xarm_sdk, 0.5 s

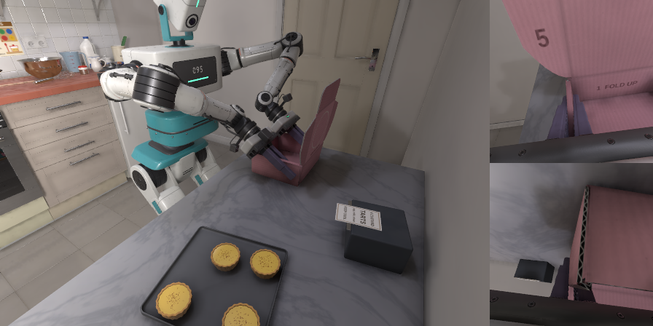R 554 -34 839, 83 5 -56, -6 100 0, 8. L 541 165 836, 82 5 -56, 6 -100 0, 8. Base. Camera 811 -626 1242, -52 70 -50, 81 59 -1
right.set_servo_cartesian([553.6, -34.1, 839.1, -179.5, 56.3, -176.1])
right.set_gripper_position(56)
left.set_servo_cartesian([540.8, 165.2, 836.5, -179.9, -55.6, 3.6])
left.set_gripper_position(56)
base.move(0.0, 0.0, 0.0)

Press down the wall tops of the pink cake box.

right.set_servo_cartesian([556.1, -30.0, 815.9, -176.8, 57.8, -173.7])
right.set_gripper_position(58)
left.set_servo_cartesian([543.1, 161.3, 819.5, -177.4, -57.3, 1.4])
left.set_gripper_position(58)
